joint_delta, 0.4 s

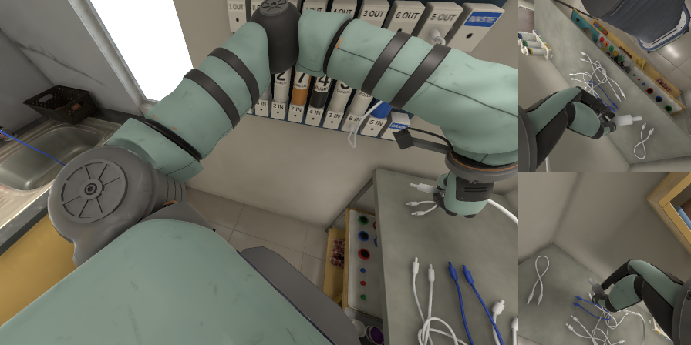R joints 130 40 -120 71 -113 116 -101, 552 -201 1299, 5 1 -100, 22 -98 0, 2, tips 13 30 104, 13 50 106, 6 38 53. L joints 106 29 -78 100 110 -70 -38, 413 -109 1193, 71 -8 -70, 59 60 54, 3, tips 12 -30 104, 20 -46 106, 4 -45 105. Torso joints 364. Base. Head 40 52. Camera 65 48 1486, 45 40 -80, 64 -77 -2

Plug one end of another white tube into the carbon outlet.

R490459496468510536530498t503526487i505473487m500500500 L563606540538637399446497t503483494i497511495m500504498 B500500500 E500500
